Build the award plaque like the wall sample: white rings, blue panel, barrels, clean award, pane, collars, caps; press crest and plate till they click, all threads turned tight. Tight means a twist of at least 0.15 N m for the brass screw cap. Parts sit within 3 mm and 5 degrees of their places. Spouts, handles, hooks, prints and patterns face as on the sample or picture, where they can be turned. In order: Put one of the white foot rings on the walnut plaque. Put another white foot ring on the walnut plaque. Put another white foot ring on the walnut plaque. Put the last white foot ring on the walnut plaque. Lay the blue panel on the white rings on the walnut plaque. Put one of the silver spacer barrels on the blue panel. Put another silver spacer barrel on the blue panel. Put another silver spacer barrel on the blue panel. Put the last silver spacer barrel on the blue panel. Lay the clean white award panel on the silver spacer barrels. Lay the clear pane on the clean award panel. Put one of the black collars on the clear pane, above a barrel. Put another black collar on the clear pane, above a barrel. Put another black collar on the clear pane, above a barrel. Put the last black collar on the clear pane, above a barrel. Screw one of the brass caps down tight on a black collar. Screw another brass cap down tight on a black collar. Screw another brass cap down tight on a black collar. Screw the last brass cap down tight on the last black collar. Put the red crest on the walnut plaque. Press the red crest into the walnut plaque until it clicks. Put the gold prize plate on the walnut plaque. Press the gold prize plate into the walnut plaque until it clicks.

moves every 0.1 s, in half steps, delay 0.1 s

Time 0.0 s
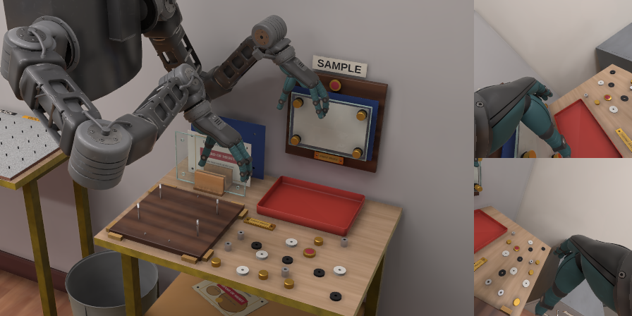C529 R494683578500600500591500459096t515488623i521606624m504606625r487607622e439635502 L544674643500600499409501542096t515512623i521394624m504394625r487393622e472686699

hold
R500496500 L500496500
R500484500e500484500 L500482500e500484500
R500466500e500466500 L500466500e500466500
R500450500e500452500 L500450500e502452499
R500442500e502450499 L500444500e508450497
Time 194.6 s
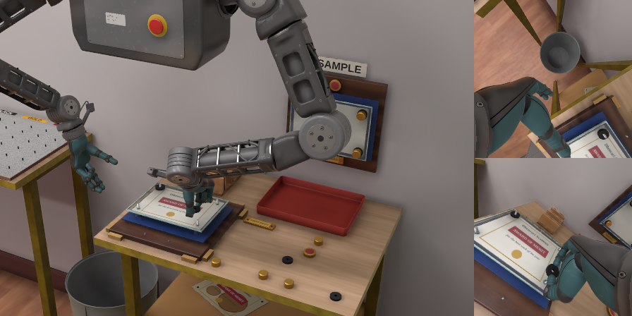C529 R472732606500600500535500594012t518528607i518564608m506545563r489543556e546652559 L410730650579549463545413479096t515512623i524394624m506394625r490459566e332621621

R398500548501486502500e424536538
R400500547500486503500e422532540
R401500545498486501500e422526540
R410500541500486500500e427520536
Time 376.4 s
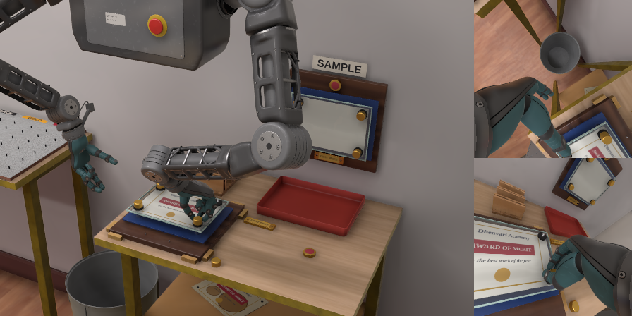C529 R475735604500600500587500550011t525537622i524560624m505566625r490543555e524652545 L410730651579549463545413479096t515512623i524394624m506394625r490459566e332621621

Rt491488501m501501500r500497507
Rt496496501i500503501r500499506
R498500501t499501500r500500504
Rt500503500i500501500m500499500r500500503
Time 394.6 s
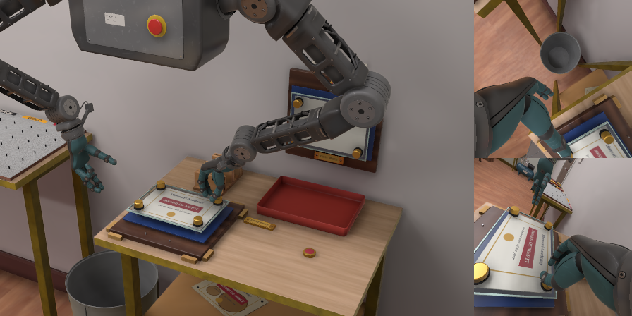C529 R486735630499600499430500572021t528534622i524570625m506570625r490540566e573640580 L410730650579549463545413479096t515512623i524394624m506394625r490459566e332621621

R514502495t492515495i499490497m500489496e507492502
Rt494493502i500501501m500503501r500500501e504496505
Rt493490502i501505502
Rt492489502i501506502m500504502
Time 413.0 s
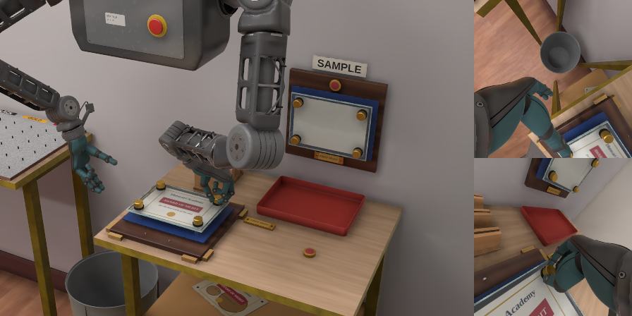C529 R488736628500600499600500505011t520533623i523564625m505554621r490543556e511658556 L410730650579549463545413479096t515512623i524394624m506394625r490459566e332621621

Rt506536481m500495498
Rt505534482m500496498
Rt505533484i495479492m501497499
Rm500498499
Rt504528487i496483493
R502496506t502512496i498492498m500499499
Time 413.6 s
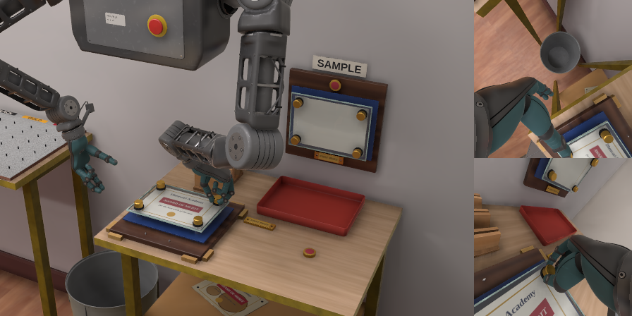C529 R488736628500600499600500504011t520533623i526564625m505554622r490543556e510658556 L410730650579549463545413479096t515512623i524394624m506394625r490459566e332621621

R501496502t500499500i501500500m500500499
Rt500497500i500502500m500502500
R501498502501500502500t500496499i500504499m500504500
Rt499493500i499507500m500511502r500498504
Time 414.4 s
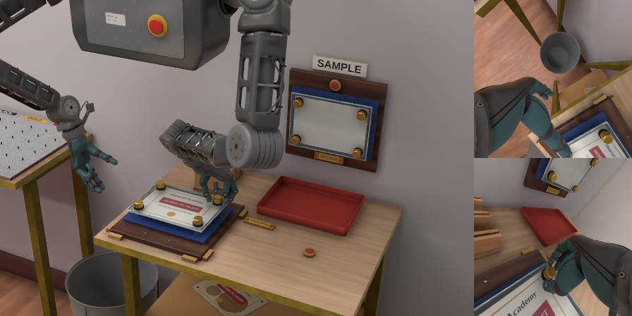C529 R488735629499600500600501504031t516524624i524571625m506570625r490542561e511658556 L410730650579549463545413479096t515512623i524394624m506394625r490459566e332621621

R500502503500466500500t499500500r500499504
R502502499500440500500
R502500499500418500500
R502500499500406500500e611482491
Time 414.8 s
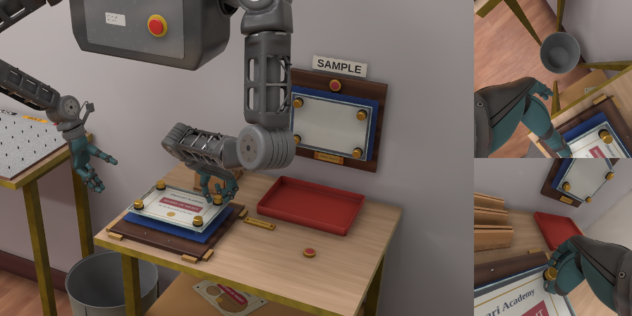C529 R488736629500600500595500532030t515524624i524569625m506569625r490540566e517658555 L410730651579549463545413479096t515512623i524394624m506394625r490459566e332621621

R502500499500404500500
R502500499500404500500
R500500500501404502500t500503500i500498500m500496500e611468513
R500500500501418502500t500507500i500494500m500494500
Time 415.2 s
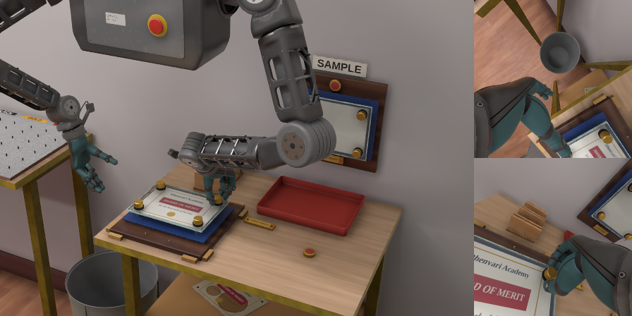C529 R488736629500600500554500584030t515524624i524569625m506569625r490540566e538653554 L410730650579549463545413479096t515512623i524394624m506394625r490459566e332621621

R503498500501438502500t501513497i499494499m500494498r500500499
R499498498498464501500t500504500i500496500m500495500r500499500
Rt499497500i500502500m500496500
R500500503t500511497i499494499m500494498r500500499
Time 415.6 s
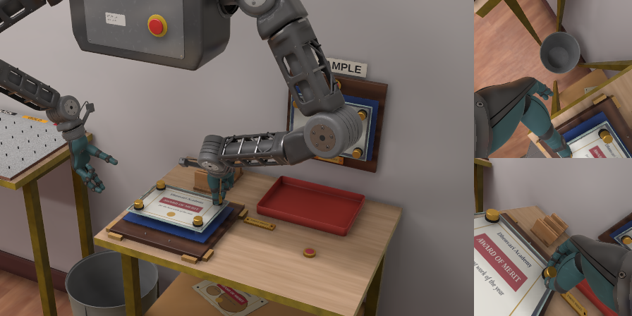C529 R489735629500600500519500598019t516530624i524565625m506563625r490540566e552649557 L410730650579549463545413479096t515512623i524394624m506394625r490459566e332621621

R500500500501502502500t502529489i498487496m499489494r500500497
Rt503529489m499489494
R498500501500504500500t503529489i498487496m500487494r500500497
R500500503500512500500t504527489i498486495r500500497
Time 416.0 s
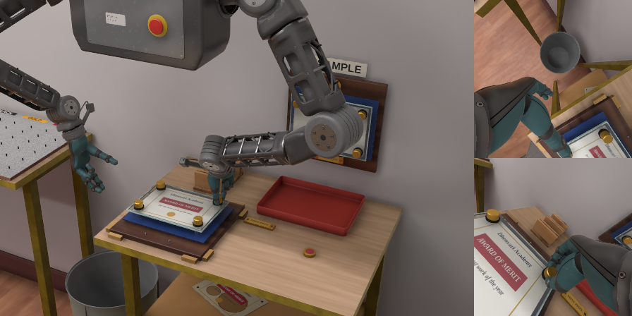C529 R489736629500600500520500598015t515532623i523563625m505562624r490540563e553648557 L410730650579549463545413479096t515512623i524394624m506394625r490459566e332621621

R500500503500522500500t504529488i498485495m500486494r500500497
R498500501500528500500t506533485i498483494m499485493r500500497
R498500501500530500500t507537482i497481493m499483492r500501497
R500500503500532500500t508539480i497481492m500482491
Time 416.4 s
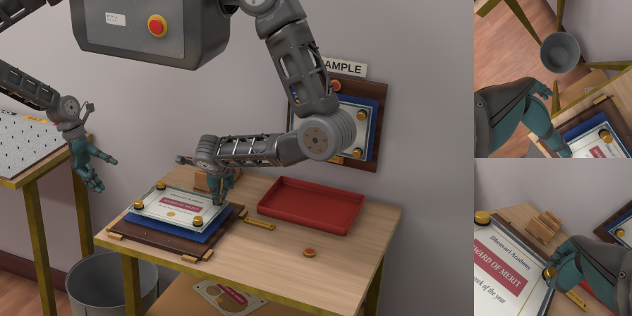C529 R489735629500600500534500594014t513532624i524562625m505561624r490540559e549650555 L410730650579549463545413479096t515512623i524394624m506394625r490459566e332621621

R501500502500530500500r500501498e470512497
R500500500500522500500t508535483i496485494m499483492r500501498
Rt508537481i495484493m497482491
Rt509535483i495485494m498483492r500501499
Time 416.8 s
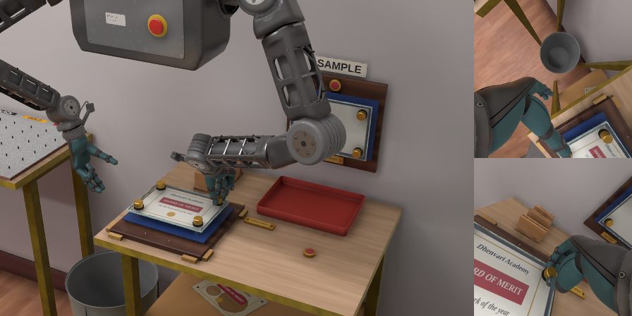C529 R488735629500600500550500587014t512532624i525561625m507562625r490541556e543652554 L410730650579549463545413479096t515512623i524394624m506394625r490459566e332621621

Rr500502499
Rt511534483i497483493
hold
hold
R500500503500510500500
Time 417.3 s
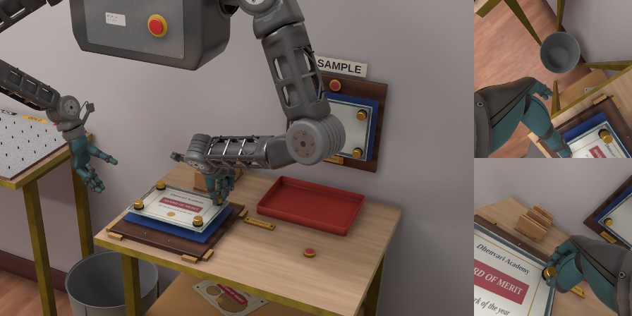C529 R489736629500600500550500587013t514533623i525562625m506561624r490543555e543652554 L410730650579549463545413479096t515512623i524394624m506394625r490459566e332621621

R500500503500518500500t510533484i495483493m499485493
R498498501500522500500
R500498503498524501500
R501500502498524501500
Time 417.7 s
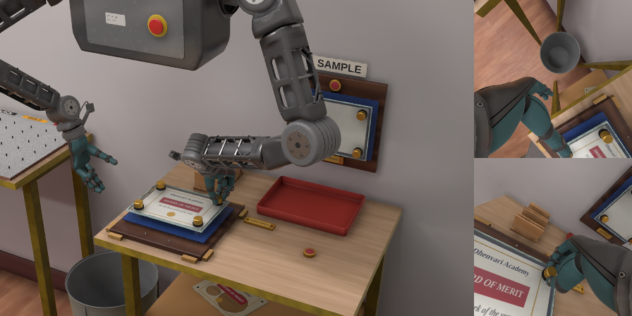C529 R489736629500600500557500582014t513533623i525562625m507561624r490543555e540653554 L410730650579549463545413479096t515512623i524394624m506394625r490459566e332621621

R501500502500524500500t512533484
R500500500500524500500t514534483
R500500500500524500500
hold
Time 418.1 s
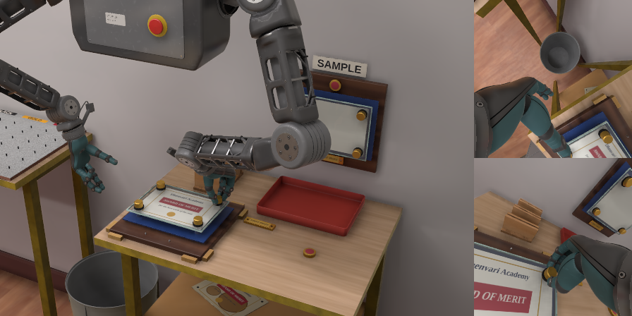C529 R489736629500600500569500572014t511533623i524562625m507561624r490543555e534654553 L410730650579549463545413479096t515512623i524394624m506394625r490459566e332621621

hold
Rt515534484i497482493
hold
hold
hold
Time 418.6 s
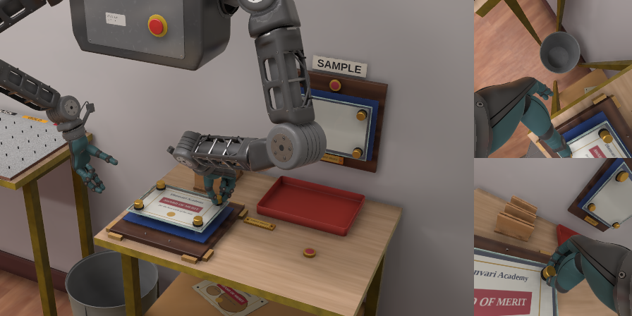C529 R489736628501600500574500567012t513533623i524563625m507559624r490543555e532655553 L410730650579549463544413479096t515512623i524394624m506394625r490459566e332621621

R496498505
Rt513529487i497484494m499490495
R496498505t506513496i499493498m499496498
R496498505500502503500t500499500i500501500m500501500
Rt500497500i500502500m500503500
R496498505501500502500t501496500i500504500m501505500
R496500505500486500500t502493500i500507500m500509501r500498504e519498508
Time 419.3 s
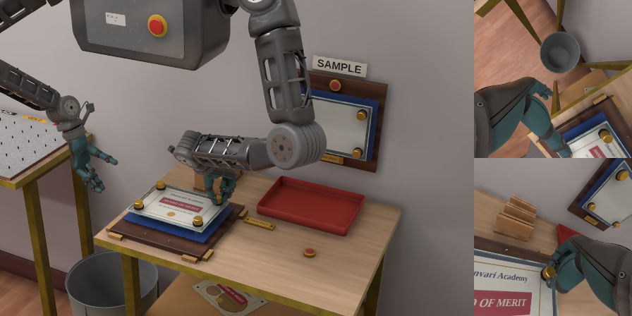C529 R489736629500600499574501567017t512530624i524564625m507560624r490543555e532655553 L410730650579549463545413479096t515512623i524394624m506394625r490459566e332621621

R497500502500468500500t503494500i500504500m500509501r500497506
R501500502500446500500i500501500r500498507
R500500497500428500500t501504501i500497500m500498501r500499507
R502500499500430500500t500508500i500493500m500494500
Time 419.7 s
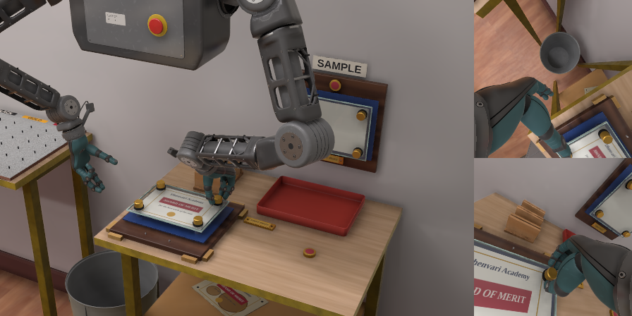C529 R488735629500600500560500580031t515524624i524570625m507570625r490541561e539653554 L410730651579549463545413479096t515512623i524394624m506394625r490459566e332621621

R502500499500444500500t501514497i499494499m499494498r500500501
R500500500500468503500t500504500i500495500m500495500r500500501
Rt499498501i500501501
R501500502500500500500t500508498i500496499m500497499
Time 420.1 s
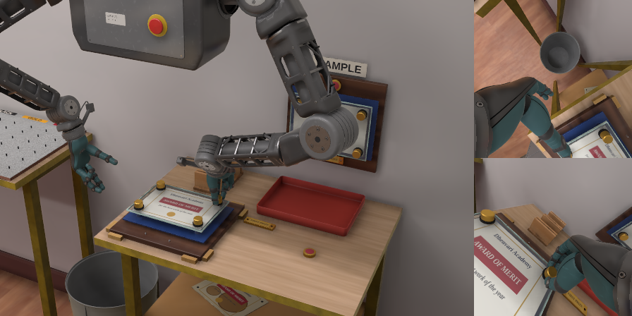C529 R489736629500600500525500597019t516530624i523564625m506564624r490540565e550649556 L410730650579549463545413479096t515512623i524394624m506394625r490459566e332621621

R500500500t502526490i498488495m499491495r500500497
R500500500500502500500t503528489i498487495m499491495
R501498502500502500500t503525490i498489496r500500497
R500498503500512500500t503526489i498488496m500489495r500500497e494506502
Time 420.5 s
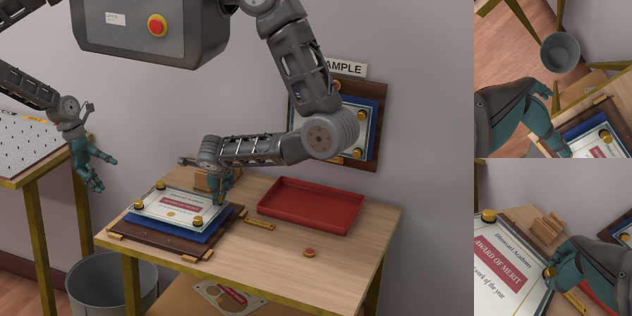C529 R489736629500600500524501597016t515532624i523563625m506563624r490540563e551649556 L410730650579549463545413479096t515512623i524394624m506394625r490459566e332621621

R500498503500522500500i498487496
R500498503500528500500t504529487i498485495m500487494r500500497
R501498502500530500500t505533484i498484494m499485493r500501497
R501498502500530500500
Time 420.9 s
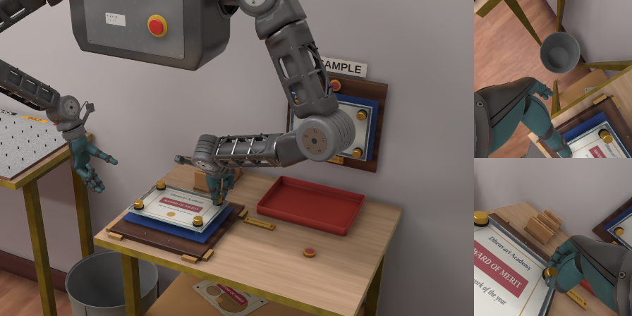C529 R488736629500600499536501593015t515532623i524562625m506563624r490540560e547651556 L410730650579549463545413479096t515512623i524394624m506394625r490459566e332621621

R501498502500530500500t505527488i497488495m500488494r500501497
R502498503500522500500t507530486i497486495m500487494
Rt508534483i496484494m500485492r500501498
Rt509536481i496483493m500483491
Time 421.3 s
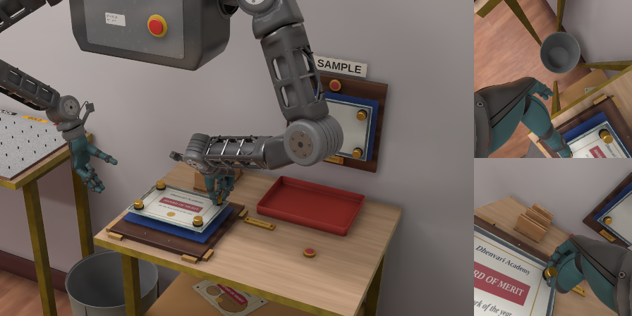C529 R488736629499600500553501585014t512533623i524562625m505562624r490542557e541652554 L410730650579549463545413479096t515512623i524394624m506394625r490459566e332621621

Rt510536481r500501500
Ri497483493
Rt510536481
hold
R501498502500502500500
R501498502500510500500
R501498502500518500500
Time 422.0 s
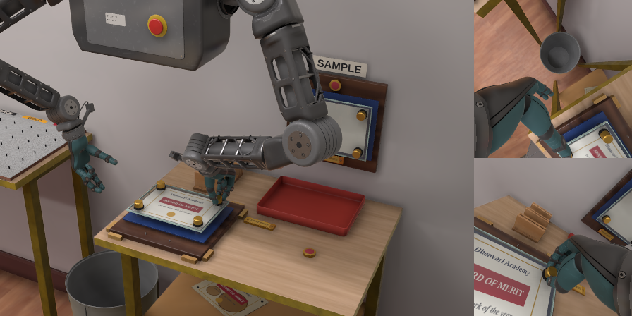C529 R488736629500600500554500584014t513533623i524562625m506562624r490543556e541653554 L410730650579549463545413479096t515512623i524394624m506394625r490459566e332621621

R501498502500522500500
R501498502498522501500t512536481
R501498502498524501500
R503498500498524501500
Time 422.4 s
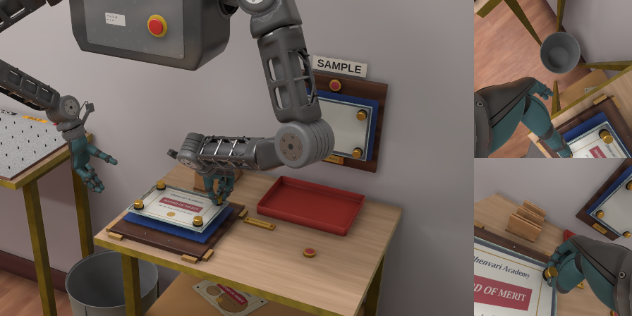C529 R488736629500600500564500576014t511533623i524561624m506563624r490543556e536654553 L410730650579549463545413479096t515512623i524394624m506394625r490459566e332621621

R503498500500524500500e480506503
R503498500500522500500t515536480
hold
hold
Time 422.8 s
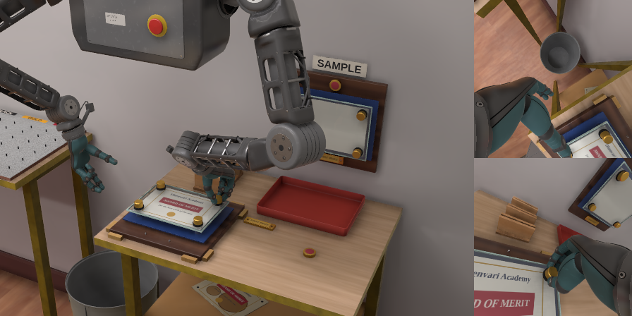C529 R488736629500600501575500566014t510533623i524561624m507563624r490543556e532655553 L410730650579549463545413479096t515512623i524394624m506394625r490459566e332621621

R503498500497502500500t516536480m498481490
hold
hold
hold
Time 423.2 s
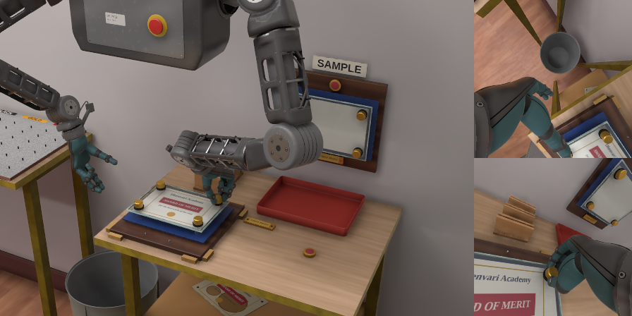C529 R488736629500600500577500564013t511534623i524561624m505563624r490543556e531655554 L410730650579549463545413479096t515512623i524394624m506394625r490459566e332621621

Rt517536480i496483493
R504496499498504501500
R503496500498508501500
R503496500500510500500t509536480
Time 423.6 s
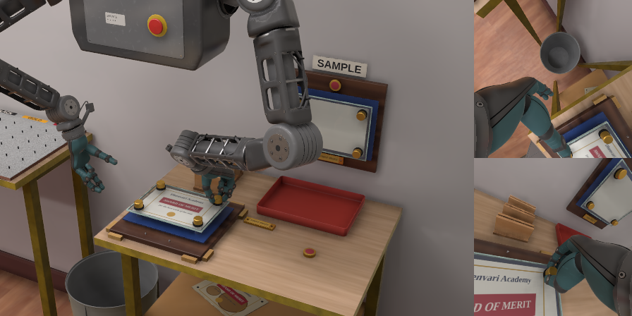C529 R488736629500600500577500563014t519533623i523561624m504563624r490543556e531655554 L410730651579549463545413479096t515512623i524394624m506394625r490459566e332621621

R502498496500512500500t499529485m501482490
R493498490498510501500t491513494i499484494m501488495
R488500494497510502500t491510496m500492497
R486500495497510502500m499491497
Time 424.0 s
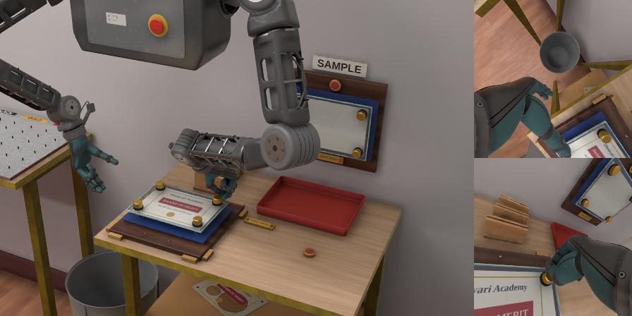C529 R490735630501600500582499557000t529557614i521556623m507552620r490543556e529656553 L411730650579549463544413479096t515512623i524394624m506394625r490459566e332621621

R485502494500510503500t491508497i500485495m499492498
R487502493500508503500t489479510i502503502m501508506r500498507
Rm501509505
Rt489480508m500509504
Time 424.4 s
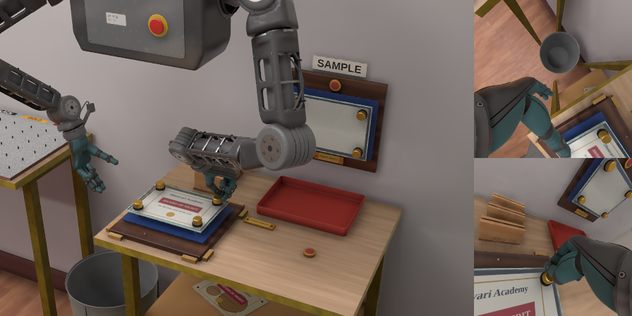C529 R490735630500600500586500552000t530553617i523557625m506556625r490541560e527656553 L410730651579549463544413479096t515512623i524394624m506394625r490459566e332621621

Rt489481507i501500500r500499505
R496506485497500500500t486479507m500499500
Rt484477507m500497499
Rt482476505
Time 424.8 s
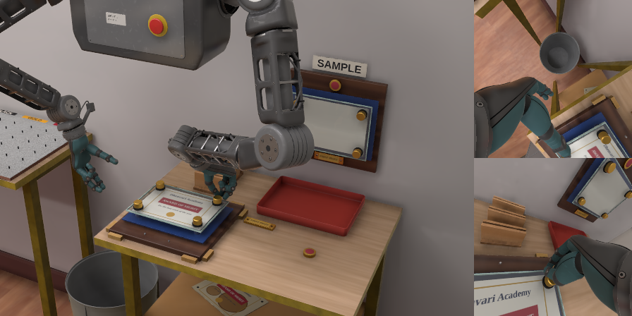C529 R489734632500600501586499551000t526546621i524559626m506561627r490540566e526656554 L410730651579549463544413479096t515512623i524394624m506394625r490459566e332621621

R498502494500500500500t479475504m500498499
R498502491t477474503
Rt476475502
Rt478477501
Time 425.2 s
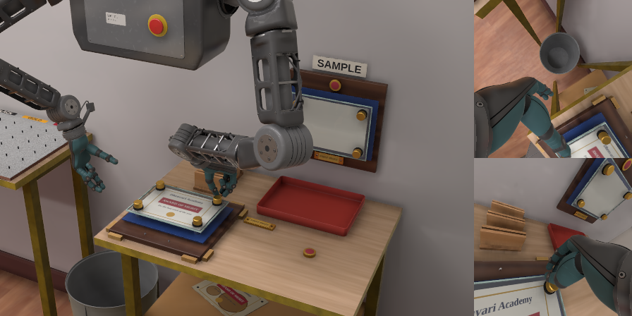C529 R489734634500600503587498550006t519537624i524559626m506559625r490540566e526657554 L410730651579549463545413478096t515512623i524394624m506394625r490459566e332621621

Rt478480500
hold
Rt478481499
hold
Rt478482499
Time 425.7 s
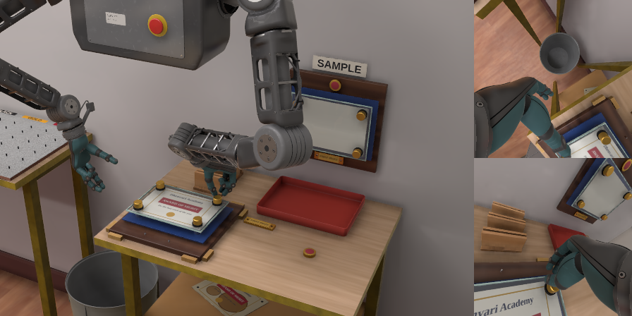C529 R489733634500600504587498550009t517535625i524559626m506559625r490540566e526657554 L410730651579549463545413478096t515512623i524394624m506394625r490459566e332621621

Rt479478497i500506500m500506500
Rt496489497i500511500m500512500
Rt514503501
Rt517510502
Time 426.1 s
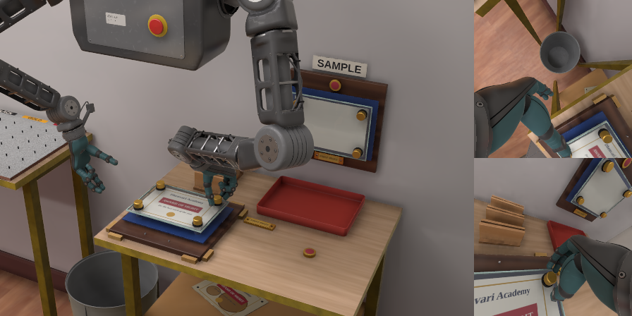C529 R489735631500600501586499550037t497512623i524564626m507565625r490540566e526656554 L410730650579549463544413479096t515512623i524394624m506394625r490459566e332621621

R499500498t513511501m500501500
Rt506507500
hold
hold
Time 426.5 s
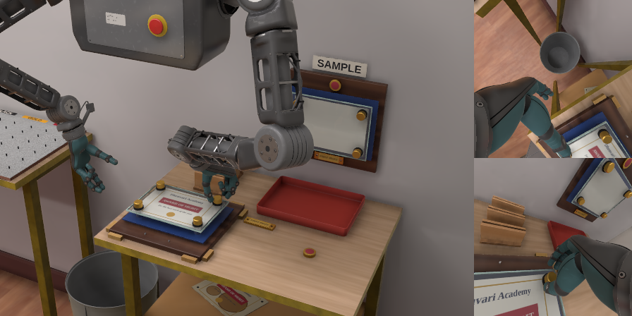C529 R489735631500600501586499551032t514522625i524570626m507570625r490540566e526656554 L410730650579549463545413479096t515512623i524394624m506394625r490459566e332621621

hold
Rt501502500
R500498500
R500488500t501502499
R500478500
R501474502
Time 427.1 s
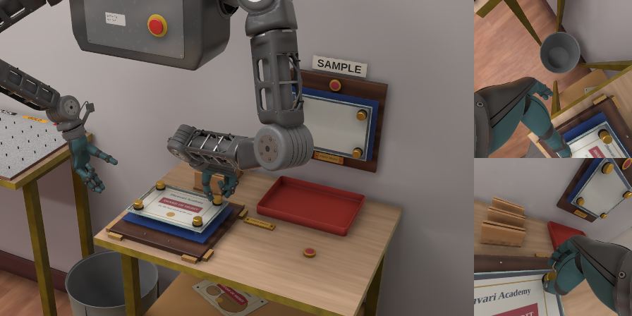C529 R489733631500600501586499551031t515524624i524570626m507570625r490540566e526656553 L410730650579549463545413479096t515512623i524394624m506394625r490459566e332621621

R502476499
R500484500t500499501
hold
hold
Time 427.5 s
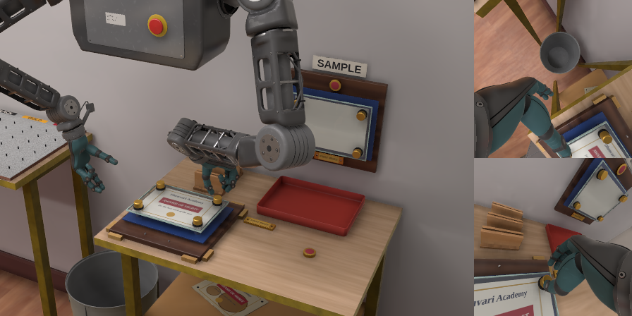C529 R489729631500600501586499551030t515524624i524570626m507570625r490540566e527655552 L410730650579549463545413479096t515512623i524394624m506394625r490459566e332621621

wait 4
R498502501
hold
hold
hold
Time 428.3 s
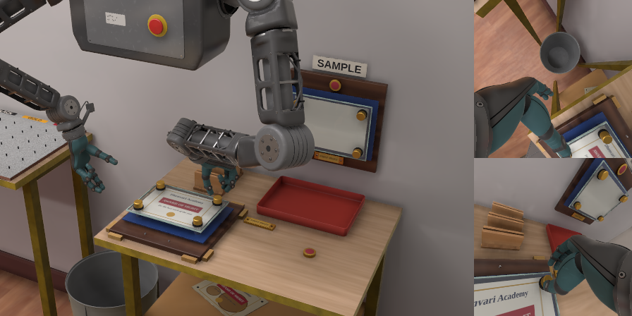C529 R489729631500600501586499551031t515524625i524570626m507570625r490540566e526656552 L410730650579549463545413479096t515512623i524394624m506394625r490459566e332621621

hold
Rt500499500i500502500
Rt500492501i499510502m499493497
Rt499480502i496522502m498481480
Rt499471499i494528499m499475461
Rt500473497i493524496m501483461
Ri495514496m501494472
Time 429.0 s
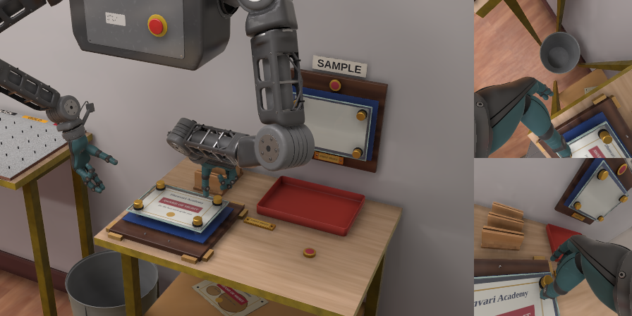C529 R489729631500600501586499551051t514505627i520592628m505549603r490540566e526656552 L410730650579549463545413479096t515512623i524394624m506394625r490459566e332621621

Rm501499490
Rm500500495
Rm500500497
hold
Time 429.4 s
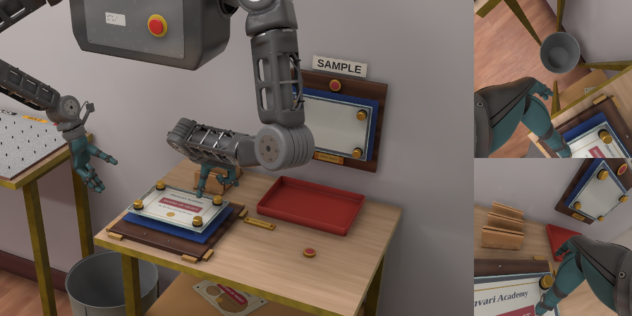C529 R489729631500600501586499551071t515488623i515606624m506543577r490540566e526656552 L410730650579549463545413479096t515512623i524394624m506394625r490459566e332621621

hold
R513500490500494500500t500512501i500488502
R528500481498488501500t500516500i499482498
R554498462498480501500t500514498i500484496
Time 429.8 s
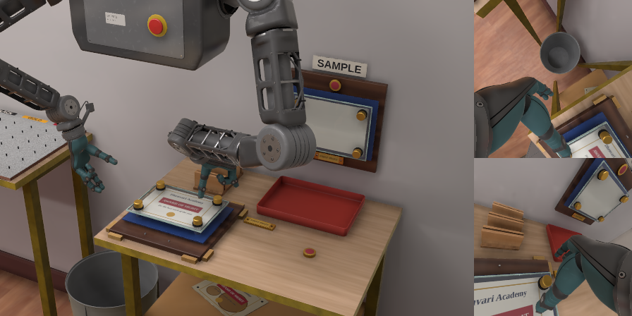C529 R490729630500600501585500553061t515495624i515598625m506543574r490540566e527655552 L410730651579549463545413479096t515512623i524394624m506394625r490459566e332621621

R572498450498472501500t500511492i500487485e601450468
R587498439500466500500t501512484i501489485e620434469
R592500440500464500500t501510486i501491489e619422475
R591500438498464501500t500504491i501497496e611412481
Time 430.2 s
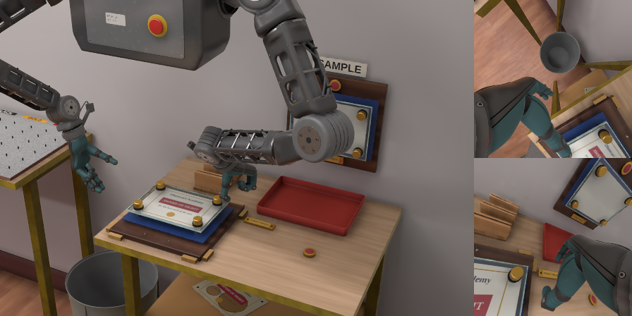C529 R505729620499600501573500568032t516513612i516578609m506543574r490540566e545646546 L410730650579549463544413479096t515512623i524394624m506394625r490459566e332621621

R588498438498464501500t500504497i501498500e606406490
R590498436500464500500t499501501i500498500e596404500
R590504436499464498500t500507500i501492498m500500498r500501498
R587516439497464500500t500502499i500498499m500501500r500500499
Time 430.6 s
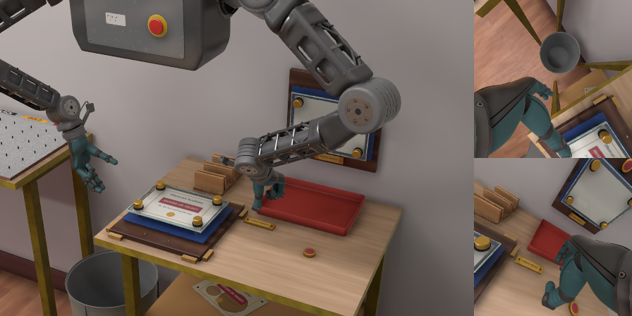C529 R523729608499600500554501584026t516517608i517574608m506543574r490540566e567628544 L410730650579549463544413479096t515512623i524394624m506394625r490459566e332621621

R583530441498464501500t501507497i501495498m500500498r500500498
R579546445498464501500t500498499i499505501m500500501r500500501
R573560447500464500500
R566566452500464500500
